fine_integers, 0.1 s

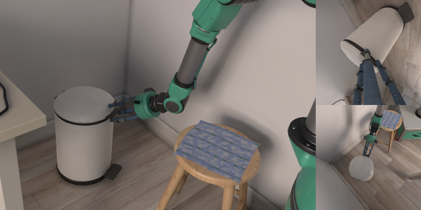R 746 590 364, 34 75 -56, -19 -53 -83, 51. Camera -473 471 1264, 82 -3 -57, 4 -99 12
74558,58992,36398,-21387,4175,-2710,5096

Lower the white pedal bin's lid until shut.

74467,58695,35753,-21395,4196,-2732,5086
